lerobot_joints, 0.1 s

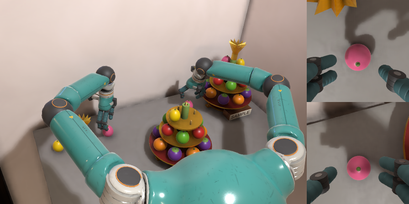R joints 112 58 -85 75 -98 66 -42, 705 -214 87, 39 -1 -92, -4 -100 0, 55, tips 0 -37 146, 12 36 147, -12 36 147. L joints 114 56 -86 75 -80 83 11, 612 195 74, 0 0 -100, 85 -53 0, 55, tips 0 36 145, 12 -36 146, -12 -36 146. Torso joints 387. Base. Camera -392 331 967, 75 -25 -61, -27 -96 6
{"right_j1.pos": 112.1, "right_j2.pos": 57.8, "right_j3.pos": -84.9, "right_j4.pos": 75.0, "right_j5.pos": -98.3, "right_j6.pos": 65.9, "right_j7.pos": -41.7, "right_grip.pos": 44, "right_thumb_x.pos": 0.0, "right_thumb_y.pos": -36.7, "right_thumb_z.pos": 145.7, "right_index_x.pos": 11.5, "right_index_y.pos": 35.7, "right_index_z.pos": 146.7, "right_middle_x.pos": -11.5, "right_middle_y.pos": 35.6, "right_middle_z.pos": 146.9, "left_j1.pos": 113.7, "left_j2.pos": 56.2, "left_j3.pos": -85.8, "left_j4.pos": 74.8, "left_j5.pos": -80.5, "left_j6.pos": 82.5, "left_j7.pos": 10.8, "left_grip.pos": 43, "left_thumb_x.pos": 0.0, "left_thumb_y.pos": 36.2, "left_thumb_z.pos": 145.1, "left_index_x.pos": 11.5, "left_index_y.pos": -35.7, "left_index_z.pos": 146.1, "left_middle_x.pos": -11.5, "left_middle_y.pos": -35.6, "left_middle_z.pos": 146.3, "t1.pos": 386.6, "forward.pos": 0.0, "left.pos": 0.0, "turn_left.pos": 0.0}

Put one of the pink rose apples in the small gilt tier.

{"right_j1.pos": 112.1, "right_j2.pos": 57.8, "right_j3.pos": -84.9, "right_j4.pos": 75.1, "right_j5.pos": -98.3, "right_j6.pos": 65.9, "right_j7.pos": -41.7, "right_grip.pos": 44, "right_thumb_x.pos": 0.0, "right_thumb_y.pos": -37.1, "right_thumb_z.pos": 145.9, "right_index_x.pos": 11.5, "right_index_y.pos": 36.0, "right_index_z.pos": 146.8, "right_middle_x.pos": -11.5, "right_middle_y.pos": 35.4, "right_middle_z.pos": 147.3, "left_j1.pos": 111.2, "left_j2.pos": 55.3, "left_j3.pos": -86.3, "left_j4.pos": 74.7, "left_j5.pos": -81.9, "left_j6.pos": 80.0, "left_j7.pos": 11.1, "left_grip.pos": 42, "left_thumb_x.pos": 0.0, "left_thumb_y.pos": 34.3, "left_thumb_z.pos": 145.1, "left_index_x.pos": 11.5, "left_index_y.pos": -33.9, "left_index_z.pos": 146.2, "left_middle_x.pos": -11.5, "left_middle_y.pos": -33.8, "left_middle_z.pos": 146.3, "t1.pos": 386.5, "forward.pos": 0.0, "left.pos": 0.0, "turn_left.pos": 0.0}
